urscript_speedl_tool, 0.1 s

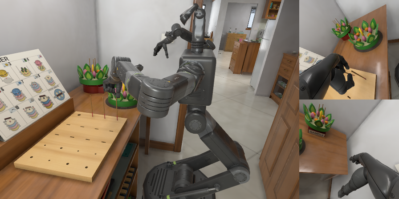R 101 263 1457, -1 100 0, -81 0 58, 96, tips 15 -12 123, 21 106 124, 4 106 125, -13 107 122, -28 104 102. L -153 377 868, -1 100 3, 52 3 -85, 6, tips 18 -32 106, 18 -62 107, 6 -43 75, -10 -40 66, -21 -39 60. Base. Camera 536, 2 40 92, 100 -5 0

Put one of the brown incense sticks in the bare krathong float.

speedl(in_tool([0.000, 0.000, 0.000, 0.00, 0.00, 0.00]), a=5) # right
rq_move(0) # right
set_thumb([0.000, 0.000, 0.000]) # right
set_index([0.000, 0.000, 0.000]) # right
set_middle([0.000, 0.000, 0.000]) # right
set_ring([0.000, 0.000, 0.000]) # right
set_little([0.000, 0.000, 0.000]) # right
speedl(in_tool([0.018, -0.007, 0.050, 0.00, 0.00, 0.00]), a=5) # left
rq_move(241) # left
set_thumb([0.000, 0.000, 0.000]) # left
set_index([0.000, 0.000, 0.000]) # left
set_middle([0.000, 0.000, 0.000]) # left
set_ring([0.000, 0.000, 0.000]) # left
set_little([0.000, 0.000, 0.000]) # left
set_base([0.000, 0.000, 0.00])
